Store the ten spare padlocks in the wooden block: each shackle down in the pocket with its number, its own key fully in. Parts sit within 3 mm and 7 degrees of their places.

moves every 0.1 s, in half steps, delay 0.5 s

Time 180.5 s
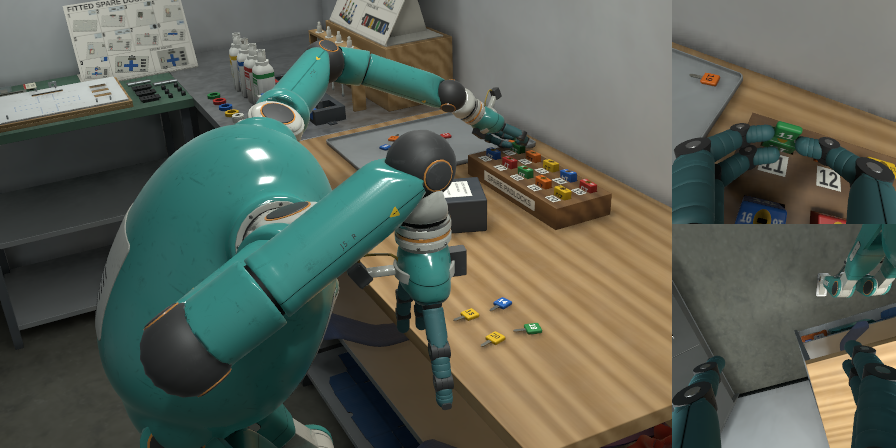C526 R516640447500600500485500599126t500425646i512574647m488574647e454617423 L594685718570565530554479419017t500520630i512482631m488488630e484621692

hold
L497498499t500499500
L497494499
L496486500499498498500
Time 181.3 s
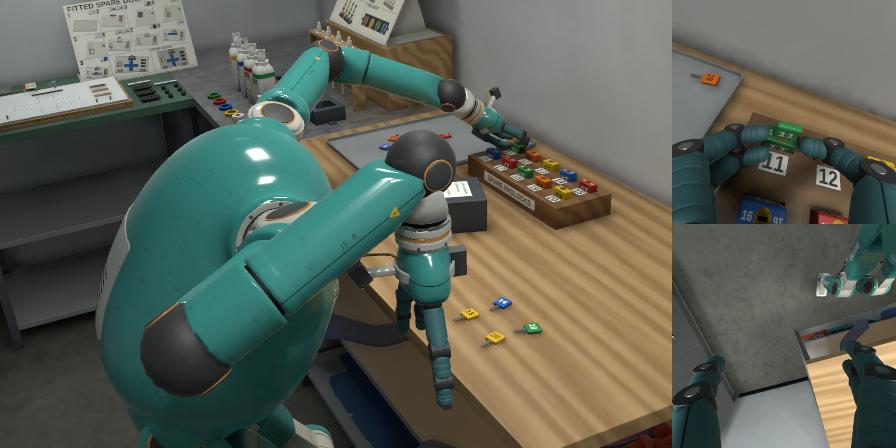C526 R516640447500600500485500599126t500425646i512574647m488574647e454617423 L594685718570565530554479419028t500523630i512478630m488479631e484621692

L452498545453446485500
L447508552448438483500
L445510552449434480500
L445510552450432477500
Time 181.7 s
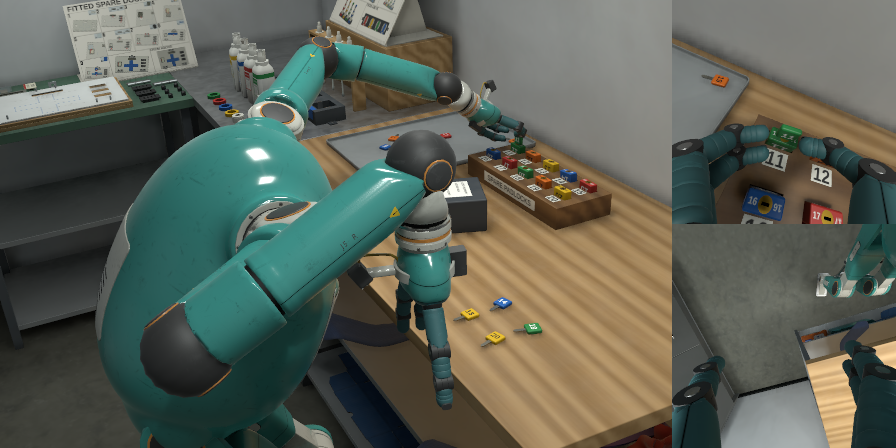C526 R516640447500600500485500599126t500425646i512574647m488574647e454617423 L590680720569566531562470428031t500524630i512477630m488477631e480618693

L445510552450432477500
L446508554451432476500
L446510554455430475500
L447510552457430474500
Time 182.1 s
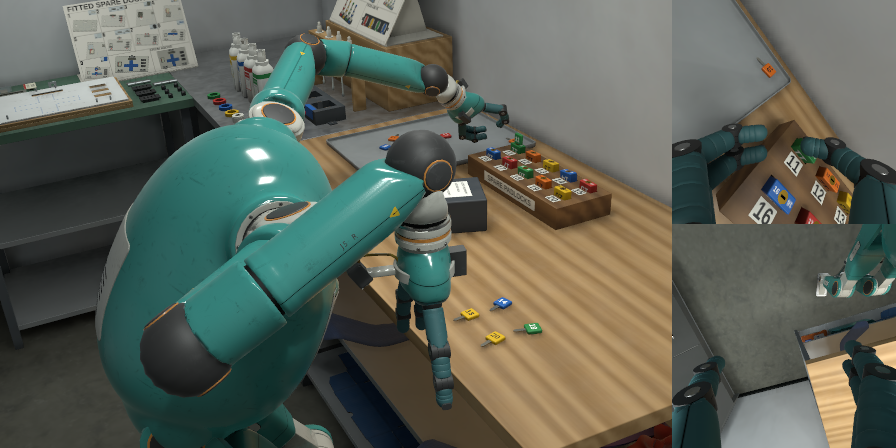C526 R516640447500600500485500599126t500425646i512574647m488574647e454617423 L580680729563569535577444469032t500525630i512476630m488476631e475617694

L445510552457430474500
L445510552459430473500
L445510552462428471500
L446510554463426469500
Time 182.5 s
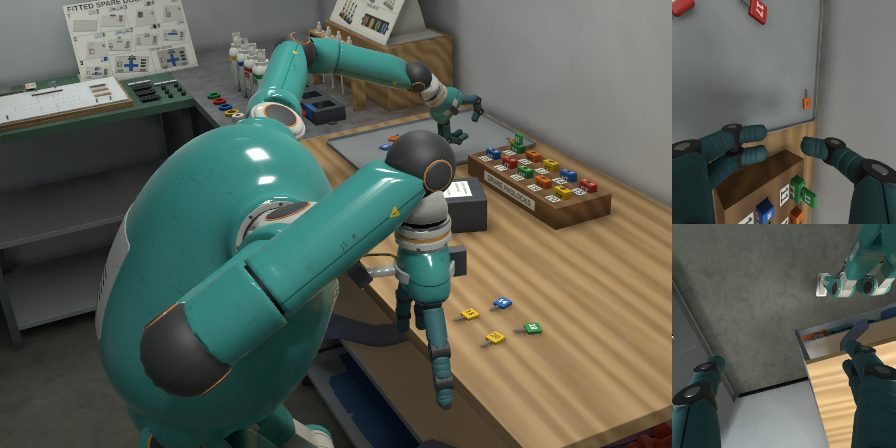C526 R516640447500600500485500599126t500425646i512574647m488574647e454617423 L568682741556572540565431532032t500525630i512476630m488476631e469616694

L446510554465428468500
L445510552467428467500
L445508552469426466500
L445510552470426465500
